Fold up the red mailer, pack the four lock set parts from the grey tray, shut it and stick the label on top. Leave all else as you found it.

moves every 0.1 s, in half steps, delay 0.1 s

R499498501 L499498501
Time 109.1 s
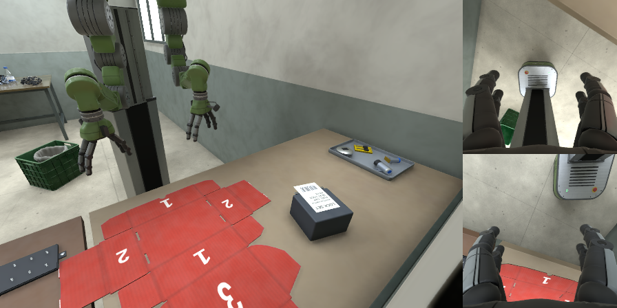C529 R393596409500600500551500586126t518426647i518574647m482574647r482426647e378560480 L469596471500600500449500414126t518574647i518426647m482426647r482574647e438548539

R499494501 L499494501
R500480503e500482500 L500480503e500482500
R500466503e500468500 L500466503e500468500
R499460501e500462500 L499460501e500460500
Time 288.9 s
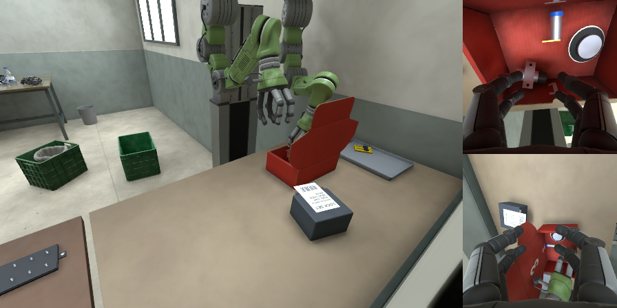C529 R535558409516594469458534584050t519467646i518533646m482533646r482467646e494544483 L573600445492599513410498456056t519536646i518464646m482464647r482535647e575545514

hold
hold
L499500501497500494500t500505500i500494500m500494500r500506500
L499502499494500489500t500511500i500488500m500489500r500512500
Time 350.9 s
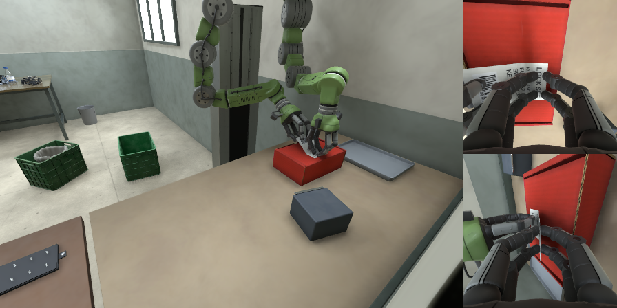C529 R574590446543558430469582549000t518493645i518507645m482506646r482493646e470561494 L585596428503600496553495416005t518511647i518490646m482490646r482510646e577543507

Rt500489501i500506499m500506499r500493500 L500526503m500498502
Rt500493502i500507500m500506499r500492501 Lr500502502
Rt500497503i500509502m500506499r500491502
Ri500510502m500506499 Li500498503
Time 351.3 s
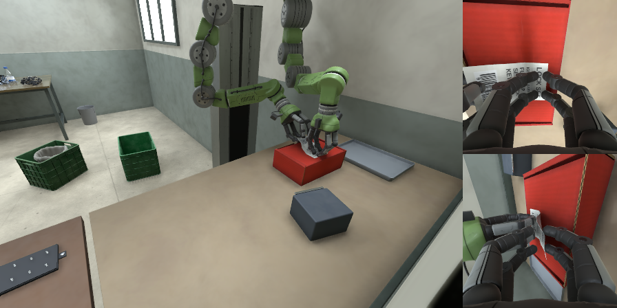C529 R574590446543557430469582549018t518481645i518515644m482516647r482485646e470561494 L585596428503600496553495416005t518511647i518490646m482490646r482510646e577542507

Ri500510502m500506499r500497501 Lm500497503
Ri500509500m500507499
Ri500506500m500509500 Li500497502r500503501
Rm500511501 Lt500499499i500497502m500496502
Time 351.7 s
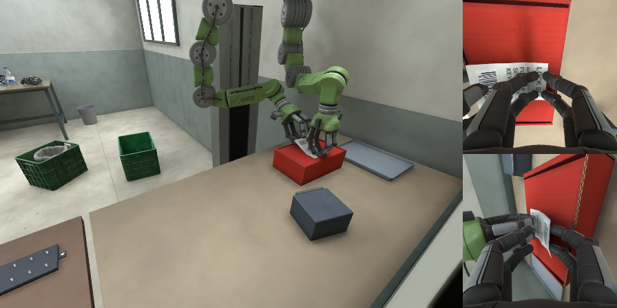C529 R574590446543557430470582549027t518482646i518525646m482523647r482480647e470561494 L585596428502600496554495416004t518511647i518491647m482491647r482510647e577542507

Rm500512501
Rm500511501 Li500496502
Rm500506501 L500502497500500500500t500499500m500495502
Rm500500501 Lt500500501
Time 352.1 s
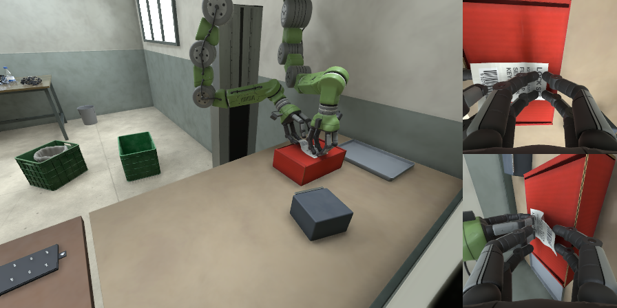C529 R574590446543557430470582548030t518482646i518529646m482533648r482480647e470561494 L585596428502600496553495416003t518510646i518491646m482491646r482510646e577542507

Rm500495501 Lm500495502
R500502500m500494500 Lt500501500i500497501r500499499
Rm500495500 Li500498501r500498499
Rm500497500 Lm500498501
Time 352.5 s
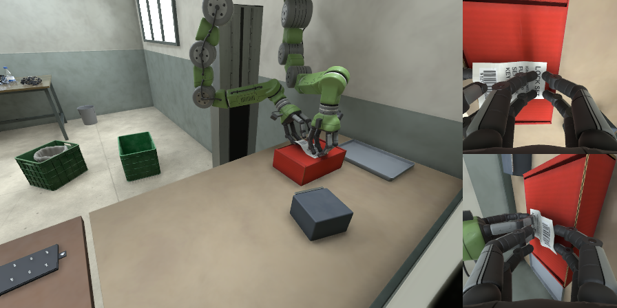C529 R574590446543558431469582549031t518482646i518529646m482531649r482480647e470561494 L585595428502600496554495416006t518510647i518488647m482488648r482512647e577542506

Rm500497500 L499498501
Rm500497500 Lm500499500
Rm500497500 Li500499500
Rm500497500 L500500503i500501499m500501499
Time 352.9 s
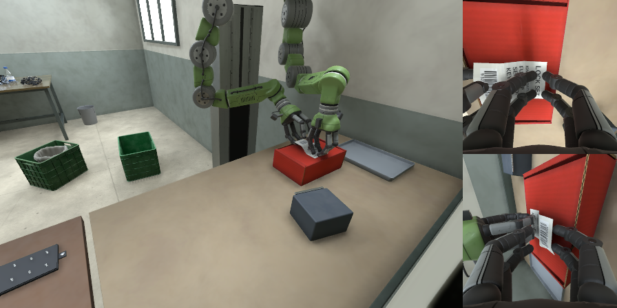C529 R574590446543558431469582549031t518482646i518529646m482527649r482480647e470561494 L585595428502600496554495416008t518511646i518487648m482487648r482511647e577542506

Rt500497501i500497501m500496499r500498500 Lm500501499
R497498506t500491501i500498501m500502498r500492500 Lt500502500i500500499m500500499r500502500
R496498510t500485500i500504500m500509497r500487499
R494498511t500487500i500507500m500513498r500488500 Lt500501500
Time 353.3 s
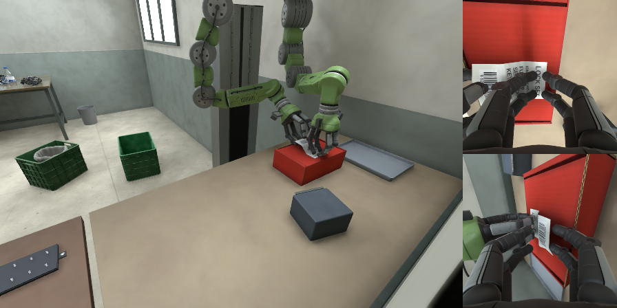C529 R574590446543558431469582549032t518479647i518527647m482523648r482478647e470561494 L585595428502600496553495416007t518511646i518488647m482488647r482511647e577542507

R493498513i500506500
R493500513m500504500
R493500513
R489500511500498497500m500499501
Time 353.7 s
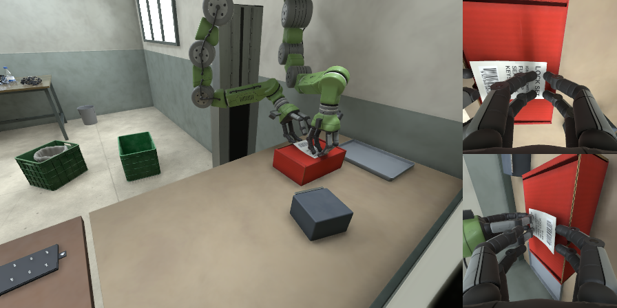C529 R572590449543558431469582549051t518466647i518533647m482535646r482467647e468561493 L585595428502600496553495416009t518512646i518488647m482487647r482513647e577542507

R483500514501494496500
R475502514503490494500
R466502514504488493500m500499500
R452500506504488493500
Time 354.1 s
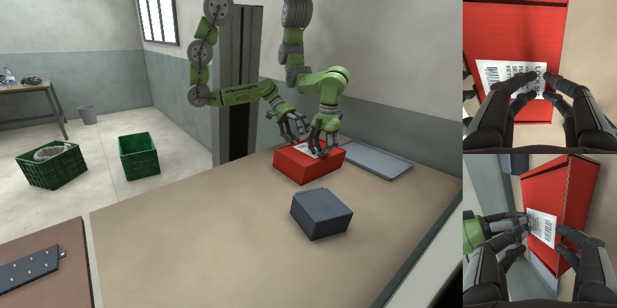C529 R569590451547557433470582549051t518466647i518533647m482534647r482467647e463559493 L585595428502600496553495416009t518512646i518488647m482487647r482513647e577542507

R438496494
R425490484500496497500
R419486479
R415488474500498500500 L501502504
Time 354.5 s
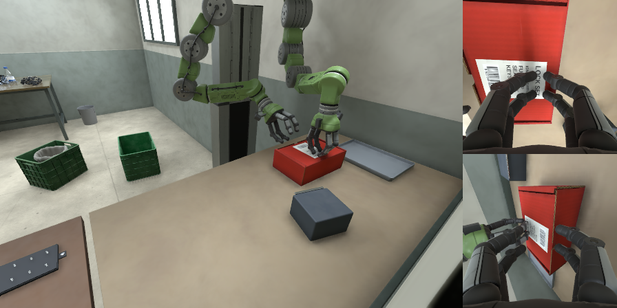C529 R557589450553557437469582549051t518466647i518533647m482534647r482467647e447553497 L585595428502600496553495416009t518512646i518488647m482487647r482513647e577542507

R415488474501498499500 L500508508
R427488480501498499500 L501502510
R445490487 L503490508
R469492491499500499500 L503486506
